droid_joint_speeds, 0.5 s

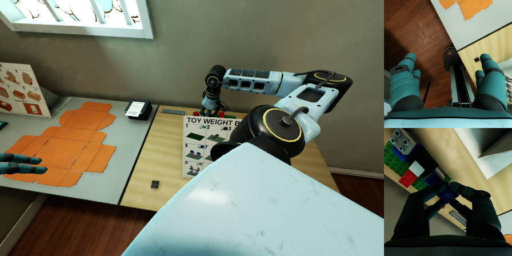R joints 101 112 -113 124 -101 81 114, 299 -459 903, 1 0 -100, 17 98 0, 4, tips 20 -9 129, 19 11 129, -19 9 130, -19 -11 130. L joints 111 42 -94 101 -73 97 -31, 458 152 1099, 0 0 -100, 0 -100 0, 112, tips 19 66 131, 19 -66 131, -19 -66 131, -19 66 131. Torso joints 710. Base. Head -52 54. Camera 98 -59 1401, 36 -46 -81, -79 -62 0

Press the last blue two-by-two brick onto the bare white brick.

[-0.10, 0.55, 0.07, -0.08, -0.03, -0.06, -0.53, 1.00, 0.000, 0.000, 0.000, 0.000, 0.000, 0.000, 0.000, 0.000, 0.000, 0.000, 0.000, 0.000, 0.00, 0.00, 0.00, -0.01, 0.00, 0.00, 0.00, 0.00, 0.000, 0.000, 0.000, 0.000, 0.000, 0.000, 0.000, 0.000, 0.000, 0.000, 0.000, 0.000, -0.001, 0.000, 0.000, 0.000, 0.00, 0.00]
